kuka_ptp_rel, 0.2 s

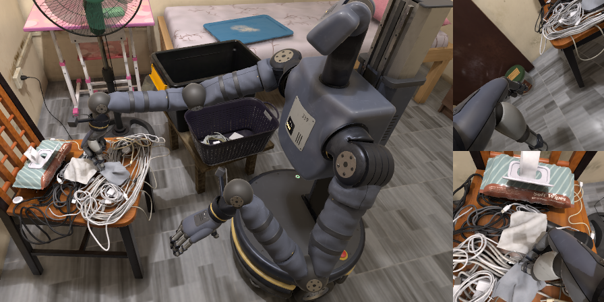R joints 65 14 -30 41 38 -83 54, 720 -200 505, -20 53 -82, 70 -51 -50, 0, tips 13 39 125, 16 52 126, 6 45 63, -10 43 56, -22 42 51. L joints 16 19 -22 131 8 -104 30, 456 160 515, 0 0 -100, -100 0 0, 96, tips 15 12 123, 21 -106 124, 4 -106 125, -13 -107 122, -28 -104 102. Torso joints 301. Camera 540 626 1317, -23 -69 -69, -96 26 6

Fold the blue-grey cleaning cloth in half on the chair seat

R: PTP_REL {A1 -0.22, A2 -0.15, A3 0.02, A4 -0.64, A5 -0.10, A6 0.72, A7 -0.30}
R: GRIP(0.5)
